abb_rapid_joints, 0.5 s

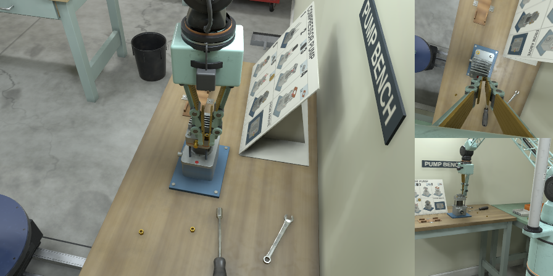R joints -8 49 81 0 50 89, 933 124 187, 1 0 -100, 99 15 1, 9. Torso joints 164. Base. Camera 1027 -374 725, -12 67 -74, 98 20 2
MoveAbsJ [-7.8,48.6,80.8,0.0,50.1,89.4], vmax, fine, tool0;
g_MoveTo 9.5;
Set_torso [164.5];
Set_base [0.0,0.0,0.0];

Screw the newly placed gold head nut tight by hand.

MoveAbsJ [-8.0,48.3,81.3,-0.2,50.3,118.1], vmax, fine, tool0;
g_MoveTo 24.3;
